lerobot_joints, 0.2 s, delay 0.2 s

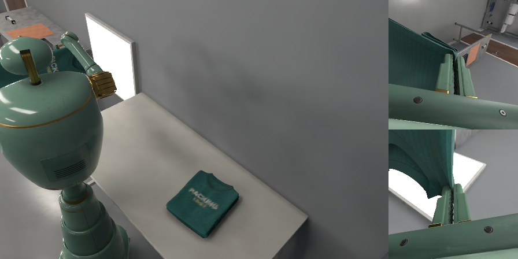R joints 53 16 -20 75 26 -84 116, 702 -311 570, 81 -23 -54, 59 30 75, 4. L joints 88 43 -90 72 70 -54 -32, 700 318 570, 79 1 -62, 62 0 79, 5. Torso joints 633. Base. Camera -1081 80 1496, 59 -44 -68, -56 -83 5
{"right_j1.pos": 53.3, "right_j2.pos": 16.3, "right_j3.pos": -19.7, "right_j4.pos": 74.7, "right_j5.pos": 26.0, "right_j6.pos": -84.0, "right_j7.pos": 116.1, "right_grip.pos": 4, "left_j1.pos": 88.4, "left_j2.pos": 42.7, "left_j3.pos": -89.7, "left_j4.pos": 72.0, "left_j5.pos": 70.1, "left_j6.pos": -53.6, "left_j7.pos": -32.5, "left_grip.pos": 4, "t1.pos": 632.9, "forward.pos": 0.0, "left.pos": 0.0, "turn_left.pos": 0.0}

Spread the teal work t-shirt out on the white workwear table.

{"right_j1.pos": 53.3, "right_j2.pos": 16.4, "right_j3.pos": -19.5, "right_j4.pos": 75.0, "right_j5.pos": 26.1, "right_j6.pos": -84.3, "right_j7.pos": 116.1, "right_grip.pos": 6, "left_j1.pos": 88.4, "left_j2.pos": 42.8, "left_j3.pos": -89.7, "left_j4.pos": 72.2, "left_j5.pos": 70.0, "left_j6.pos": -53.6, "left_j7.pos": -32.3, "left_grip.pos": 6, "t1.pos": 632.9, "forward.pos": 0.0, "left.pos": 0.0, "turn_left.pos": 0.0}
